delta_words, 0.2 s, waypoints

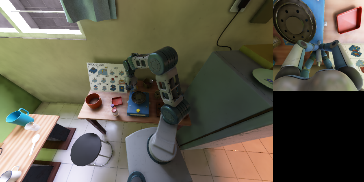R -45 650 533, 0 100 0, -65 0 76, 8, tips 0 -14 154, 14 0 155, 0 14 155, -13 0 154. Base. Head -11 52. Camera 773, 0 79 61, 100 0 0

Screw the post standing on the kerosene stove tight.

R right 0 ccw 16 close 8t500517489i471500479m500470478r527500481 B500500500 E501500
